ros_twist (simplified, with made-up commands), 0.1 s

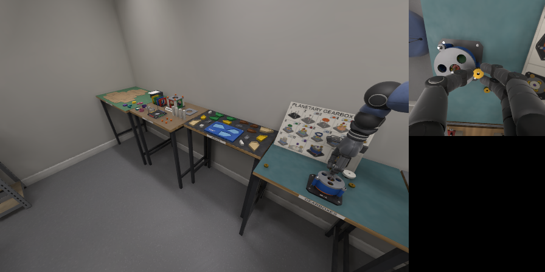R 508 -715 96, 0 1 -100, 66 -75 -1, 13, tips 0 -19 176, 15 16 177, -15 17 178. Base. Camera 140 -25 614, 82 -15 -56, -18 -98 -1

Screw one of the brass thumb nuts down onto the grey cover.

twist: {linear: {x: -0.003, y: -0.008, z: 0.002}, angular: {x: -0.01, y: 0.00, z: 0.45}}
gripper: {position: 0.000}
thumb: {thumb_x: 0.000, thumb_y: -0.040, thumb_z: 0.008}
index: {index_x: 0.000, index_y: 0.012, index_z: -0.006}
middle: {middle_x: 0.000, middle_y: 0.031, middle_z: 0.005}
cmd_vel: {linear: {x: 0.000, y: 0.000}, angular: {z: 0.00}}
